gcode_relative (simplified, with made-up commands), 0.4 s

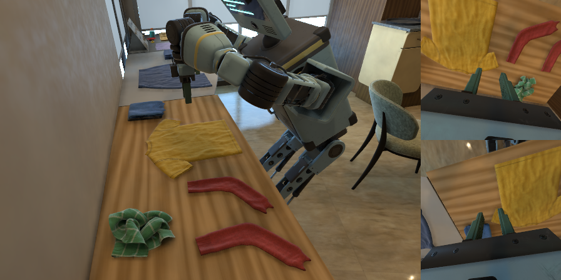R 404 -190 1059, 0 0 -100, 0 100 0, 32. L 498 173 1091, 0 0 -100, 0 100 0, 40. Base. Camera 582 987 1445, -16 -82 -55, -98 21 -4

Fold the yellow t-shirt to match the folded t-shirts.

T1 G91 G1 X-32.4 Y70.2 Z-36.6 A-0.2 B-0.1 C0.4 S31.9
T2 G91 G1 X30.4 Y12.3 Z-40.6
